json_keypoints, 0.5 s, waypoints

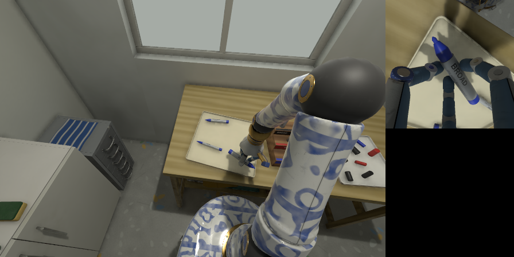R 410 -19 59, -1 1 -100, 5 100 1, 23, tips 0 -18 146, 22 12 147, -14 6 145. Base. Camera 15 161 750, 61 8 -79, 13 -99 0
{"arm": {"points": [410.7, -20.9, 179.0, 408.4, -40.7, 58.7, 410.7, 2.1, 59.3], "thumb": [0.0, -18.4, 145.6], "index": [21.7, 12.4, 146.6], "middle": [-13.7, 5.7, 145.2]}, "base": [0.0, 0.0, 0.000]}

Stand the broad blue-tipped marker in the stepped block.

{"arm": {"points": [412.1, -93.7, 286.6, 407.8, -69.7, 168.3, 422.3, -46.7, 175.8], "thumb": [0.0, -16.0, 144.8], "index": [14.1, 8.3, 143.9], "middle": [-8.7, 5.0, 143.2]}, "base": [-0.1, 0.1, 0.000]}
